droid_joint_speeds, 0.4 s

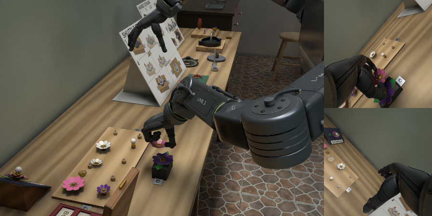R joints 119 27 -111 100 77 -67 78, 566 -56 270, 0 0 -100, 100 0 0, 81, tips 13 -10 103, 18 89 104, 3 90 105, -11 90 102, -24 88 86. L joints 74 54 -94 118 41 -57 60, 500 149 70, 1 0 -100, -95 32 -1, 21, tips 13 -16 90, 14 -62 91, 5 -37 58, -8 -35 51, -18 -34 46. Torso joints 706. Base. Camera 375 938 582, 13 -88 -45, -99 -15 1

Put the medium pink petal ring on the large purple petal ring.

[0.00, 0.00, 0.00, 0.00, 0.00, 0.00, 0.00, 0.00, 0.000, 0.000, 0.000, 0.000, 0.000, 0.000, 0.000, 0.000, 0.000, 0.000, 0.000, 0.000, 0.000, 0.000, 0.000, -0.12, 0.04, 0.04, 0.09, -0.21, -0.21, 0.38, 0.78, 0.000, 0.000, 0.000, 0.000, 0.000, 0.000, 0.000, 0.000, 0.000, 0.000, 0.000, 0.000, 0.000, 0.000, 0.000, 0.000, 0.000, 0.000, 0.000]
